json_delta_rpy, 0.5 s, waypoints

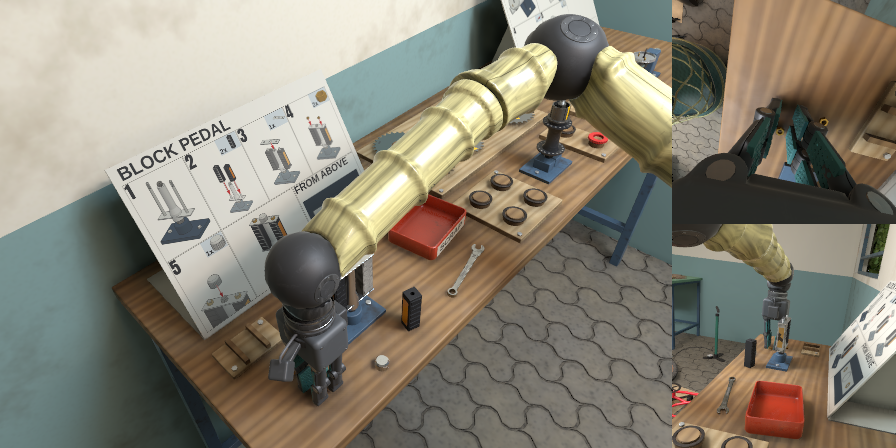R 729 -52 19, 0 0 -100, 91 -41 0, 18. Camera 525 294 667, 31 -68 -66, -93 -37 -6

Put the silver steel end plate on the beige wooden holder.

{"arm": {"position": {"x": 0.0, "y": 0.0, "z": 30.0}, "rotation": {"roll": -0.2, "pitch": 0.1, "yaw": 0.2}, "grip": 0.17}}
